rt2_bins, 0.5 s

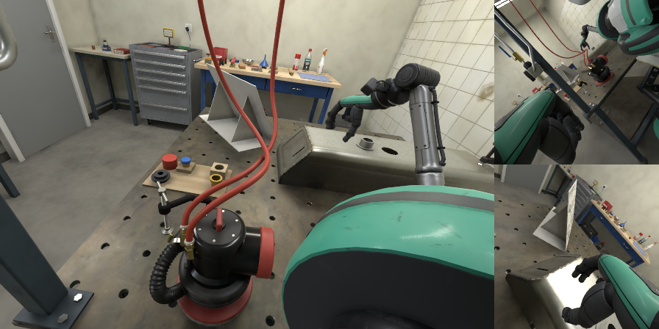R 273 -710 210, 12 -6 -99, 88 -45 13, 52, tips 15 13 125, 24 81 126, 6 80 125, -10 41 65, -21 39 60. L 346 315 218, 5 -42 -91, -9 90 -42, 0, tips 21 -44 80, 17 -47 124, 6 -44 74, -10 -40 66, -22 -38 60. Base. Head -50 28. Camera 125 -70 444, 49 -68 -55, -76 -64 11

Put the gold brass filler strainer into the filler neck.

0 184 194 103 123 117 201 116 128 128 128 128 128 128 128 128 128 128 127 128 128 128 128 128 128 128 128 128 128 255 128 128 128 128 128 128 128 128 128 128 128 128 128 128 128 128 128 128 128 128
